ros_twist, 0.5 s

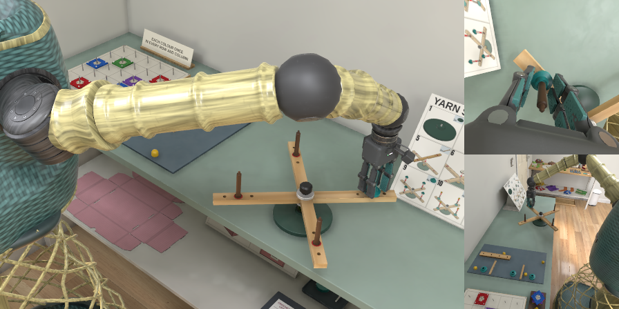R 798 -482 109, 0 0 -100, -100 3 0, 37. Base. Camera -237 -1224 1109, 49 63 -60, 80 -60 2

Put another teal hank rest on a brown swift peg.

twist: {linear: {x: -0.011, y: 0.039, z: 0.164}, angular: {x: 0.00, y: 0.00, z: 0.00}}
gripper: {position: 0.041}
cmd_vel: {linear: {x: 0.000, y: 0.000}, angular: {z: 0.000}}
